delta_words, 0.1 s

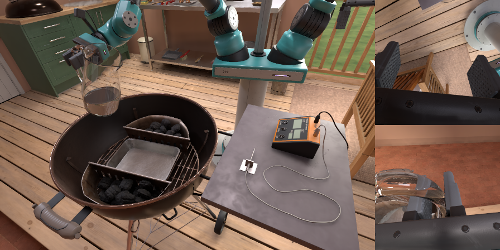R -362 207 597, -58 21 -79, -81 -23 54, 20. L 508 168 653, -7 98 -18, -48 13 87, 94. Camera 1255, -3 62 78, 100 5 0

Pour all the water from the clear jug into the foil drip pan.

R left 24 down 16 away 33 tipaway 4 tipleft 3 close 20 L right 0
